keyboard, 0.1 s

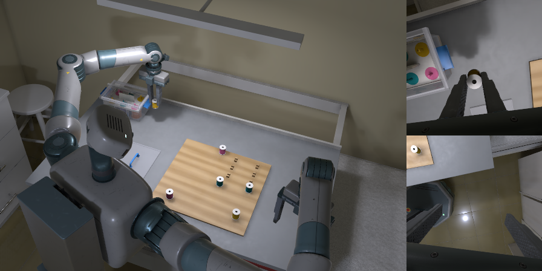R 321 1068 728, 0 100 0, 77 0 -64, 128. L -164 1286 1565, 1 100 -1, 89 -1 -45, 28. Base. Camera 1431, 3 69 72, 100 -4 0

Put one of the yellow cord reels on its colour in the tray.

L> a13 r1 w20 q1 x28
